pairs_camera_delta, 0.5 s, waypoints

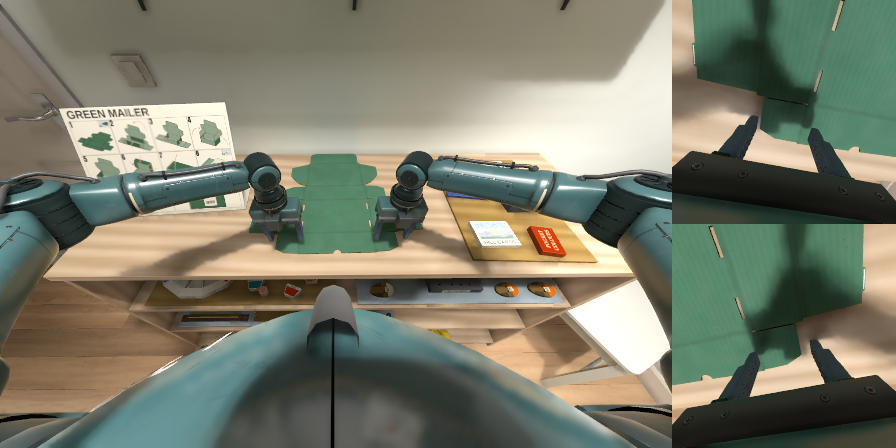R 150 28 609, -4 65 76, 100 0 6, 70. L -134 32 601, 6 65 76, 100 -4 -4, 70. Base. Head -1 50. Camera 513, 0 -65 -76

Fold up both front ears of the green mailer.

R: position x=-15 y=+10 z=+18 | L: position x=+6 y=+12 z=+18 | base forward=+0 left=+0 turn_left=+0.0
